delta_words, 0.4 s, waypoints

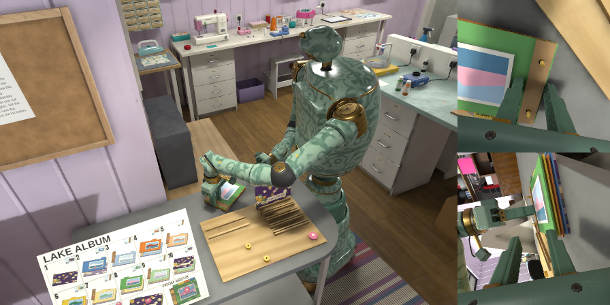R 28 879 1015, -79 18 -58, 10 98 16, 32. L -113 902 902, 1 100 0, -55 1 -84, 28. Base. Camera 936, -4 59 81, 100 7 0

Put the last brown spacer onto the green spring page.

R right 0 tipaway 0 L right 3 up 23 cw 3 close 1 B500500501
